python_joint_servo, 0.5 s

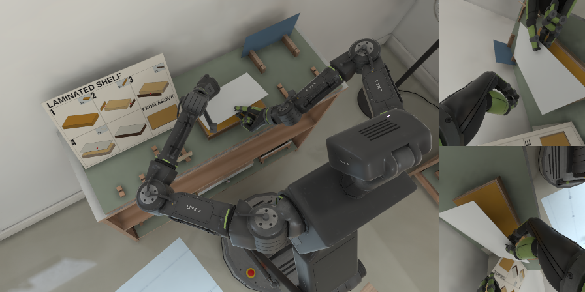R joints 90 27 -117 121 27 -53 -86, 468 10 127, 84 52 -17, -21 1 -98, 0, tips 14 41 124, 23 51 126, 7 52 125, -10 43 56, -22 41 51. L joints 67 43 -67 101 65 -50 -35, 571 106 179, 56 7 -83, -17 99 -3, 0, tips 15 -41 123, 24 -50 126, 6 -49 125, -10 -41 61, -22 -40 55. Torso joints 437. Base. Camera 24 417 1222, 30 -23 -93, -50 -86 5
right.servo_j([1.562, 0.471, -2.035, 2.113, 0.474, -0.932, -1.500])
right.gripper.move(0.000)
right.move_thumb(0.014, 0.041, 0.124)
right.move_index(0.023, 0.051, 0.126)
right.move_middle(0.007, 0.052, 0.125)
right.move_ring(-0.010, 0.043, 0.056)
right.move_little(-0.022, 0.041, 0.051)
left.servo_j([1.167, 0.746, -1.178, 1.771, 1.132, -0.870, -0.607])
left.gripper.move(0.000)
left.move_thumb(0.015, -0.041, 0.123)
left.move_index(0.024, -0.050, 0.126)
left.move_middle(0.006, -0.049, 0.125)
left.move_ring(-0.010, -0.041, 0.061)
left.move_little(-0.022, -0.040, 0.055)
torso.move(0.437)
base.move(0.000, 0.000, 0.000)

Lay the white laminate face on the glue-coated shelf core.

right.servo_j([1.562, 0.472, -2.034, 2.115, 0.474, -0.934, -1.499])
right.move_thumb(0.015, 0.058, 0.118)
right.move_index(0.021, 0.041, 0.122)
right.move_middle(0.006, 0.045, 0.122)
right.move_little(-0.021, 0.041, 0.051)
left.servo_j([1.184, 0.703, -1.188, 1.740, 1.097, -0.894, -0.592])
left.move_thumb(0.016, -0.044, 0.123)
left.move_index(0.023, -0.048, 0.124)
left.move_middle(0.006, -0.048, 0.124)
left.move_little(-0.021, -0.040, 0.055)
